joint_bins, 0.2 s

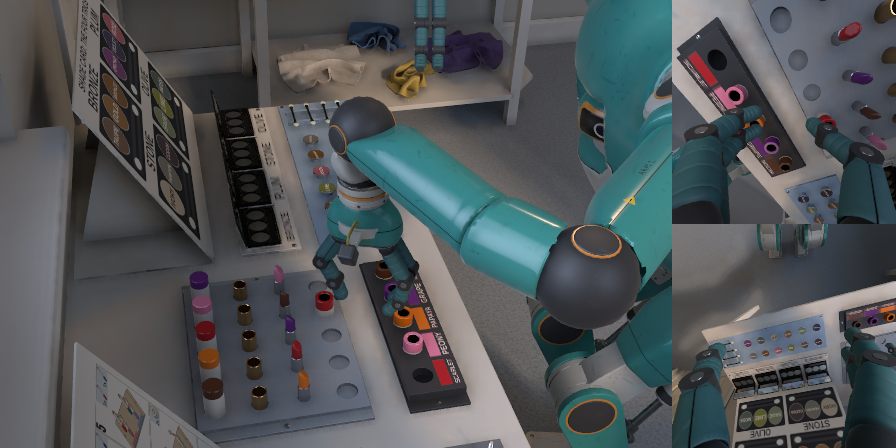R joints 137 55 -65 114 117 -100 4, 385 -49 256, 0 0 -100, 0 100 0, 126, tips 0 -75 146, 12 74 147, -12 74 147. L joints 87 81 -48 114 -89 96 35, 472 278 65, -4 1 -100, 94 -33 -4, 48, tips 0 33 145, 12 -32 147, -12 -32 146. Torso joints 318. Camera 517 1133 816, -1 -80 -60, -100 1 0

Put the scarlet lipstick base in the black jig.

128 128 128 128 128 128 128 255 128 128 128 128 128 128 128 128 128 139 106 123 105 121 136 125 97 128 128 128 128 128 128 128 128 128 128
